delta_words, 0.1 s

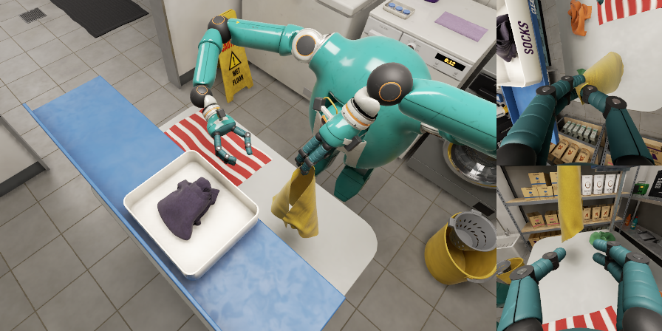R -5 763 541, 54 22 -81, -83 -1 -56, 40, tips 0 -29 145, 12 28 146, -12 29 147. L 138 565 375, -48 87 -14, 71 48 52, 0, tips 0 2 144, 12 1 146, -12 -3 147. Base. Camera 1809, 2 83 55, 100 -2 0

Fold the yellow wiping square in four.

R right 0 close 1t500500500i500501500m500500500 L away 2 tipaway 2 cw 4 tipright 3t500471480i500524485m500526484 B500500500
